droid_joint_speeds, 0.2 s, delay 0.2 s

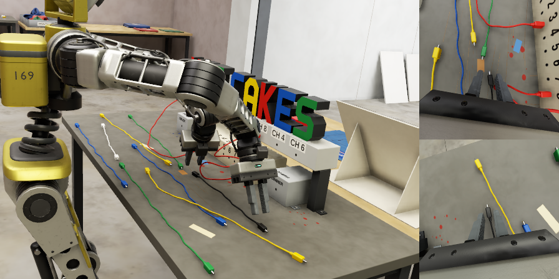R joints 93 50 -123 93 -113 80 -44, 460 -394 52, 4 -50 -87, -100 -8 0, 21. L joints 79 -18 -108 58 -100 101 -19, 414 -45 52, 6 50 -86, 99 -11 0, 28. Torso joints 444. Base. Camera -96 -1274 557, 39 87 -31, 92 -39 8

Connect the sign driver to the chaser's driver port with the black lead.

[-0.01, 0.01, 0.00, -0.01, -0.01, -0.01, -0.01, 0.81, -0.01, -0.01, 0.00, -0.03, 0.00, 0.00, -0.01, 0.75, 0.000, 0.000, 0.000, 0.00]
